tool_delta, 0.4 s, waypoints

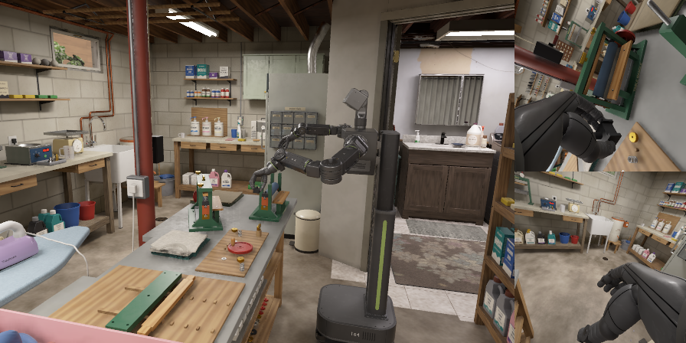R 189 355 2599, -42 88 -21, -55 -7 83, 64, tips 13 1 104, 18 77 106, 3 78 106, -10 78 102, -23 77 91. L 8 448 1744, -21 93 -29, 94 11 -33, 24, tips 13 -20 104, 17 -56 106, 3 -57 105, -11 -53 102, -23 -53 92. Base. Camera 667, 0 20 98, 100 -2 0

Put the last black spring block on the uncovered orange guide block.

R500500500500500500499t500500500i500500500m500500500r500500500l499503499 L631480373526511548486t500482495i500511497m500504499r500503499l500500500 B500500500
